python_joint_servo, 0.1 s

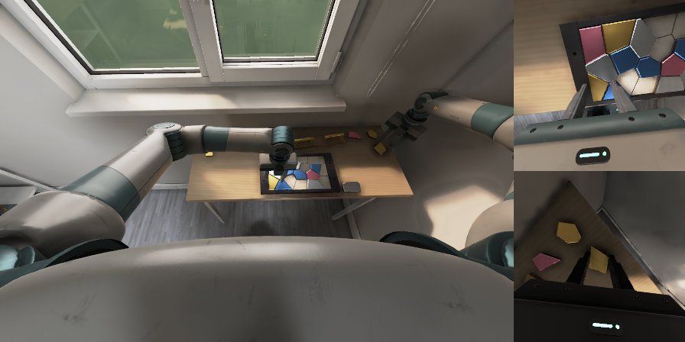R joints 72 62 -99 64 -87 63 53, 597 -624 23, 0 0 -100, -77 -64 0, 44. L joints 59 6 -90 105 -121 94 97, 430 -85 37, 0 0 -100, 0 -100 0, 55. Torso joints 794. Base. Camera 121 -5 700, 47 -1 -88, -2 -100 0
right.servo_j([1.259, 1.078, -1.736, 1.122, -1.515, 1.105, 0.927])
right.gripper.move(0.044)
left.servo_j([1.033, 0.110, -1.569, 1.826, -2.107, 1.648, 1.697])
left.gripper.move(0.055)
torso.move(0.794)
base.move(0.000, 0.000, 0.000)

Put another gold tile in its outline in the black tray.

right.servo_j([1.309, 1.117, -1.732, 1.206, -1.539, 1.155, 0.935])
right.gripper.move(0.034)
left.servo_j([1.051, 0.118, -1.557, 1.844, -2.098, 1.663, 1.705])
